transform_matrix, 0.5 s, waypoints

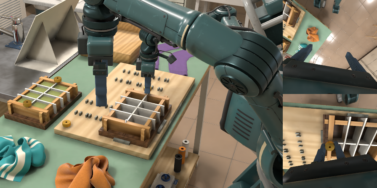R 324 -437 114, 0 0 -100, 14 99 0, 29. L 469 117 447, 0 0 -100, 0 100 0, 110. Base. Camera 438 844 867, -6 -85 -52, -100 5 3
right matrix: -0.990 0.139 0.000 0.324 0.139 0.990 0.000 -0.437 0.000 0.000 -1.000 0.114; gripper: 0.029
left matrix: -1.000 0.000 0.000 0.469 0.000 1.000 0.000 0.117 0.000 0.000 -1.000 0.447; gripper: 0.110
base: 0.000 0.000 0.000

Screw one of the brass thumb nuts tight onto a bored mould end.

right matrix: -0.990 0.139 0.000 0.324 0.139 0.990 0.000 -0.436 0.000 0.000 -1.000 0.106; gripper: 0.000
